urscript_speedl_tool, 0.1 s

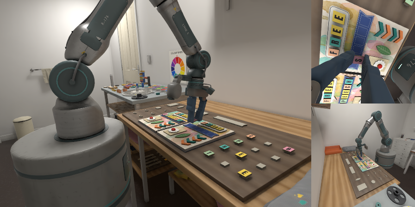R 135 250 716, -15 98 -10, -87 -18 -47, 24. Camera 319, -2 23 97, 100 7 0

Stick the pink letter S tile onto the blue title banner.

speedl(in_tool([-0.091, -0.011, 0.017, 0.06, 0.00, -0.01]), a=5)
rq_move(198)
